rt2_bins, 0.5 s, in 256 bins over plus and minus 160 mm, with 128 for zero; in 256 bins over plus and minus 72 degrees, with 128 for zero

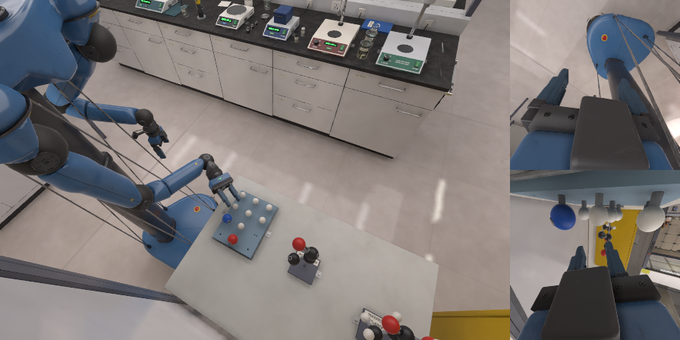R 449 -134 106, 53 -83 -17, 80 55 -23, 39. L 81 216 63, 0 0 -100, 0 -100 0, 94. Base. Camera 576 -557 1002, -3 54 -84, 100 -5 -6

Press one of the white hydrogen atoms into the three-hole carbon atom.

0 111 151 91 146 115 133 149 128 128 128 128 128 128 0 128 128 128
